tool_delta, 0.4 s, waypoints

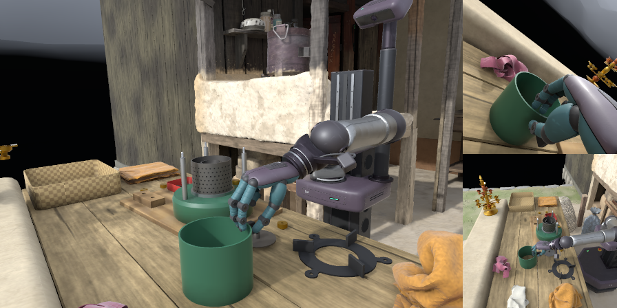R 25 242 559, -38 91 -14, -85 -41 -33, 18, tips 15 30 125, 23 64 125, 6 63 125, -10 40 66, -21 39 60. Base. Camera 347, -1 19 98, 100 4 0

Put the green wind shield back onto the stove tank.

R499499501500500500489t500506500i500495500m500495500r500500499l500500500 B500500500
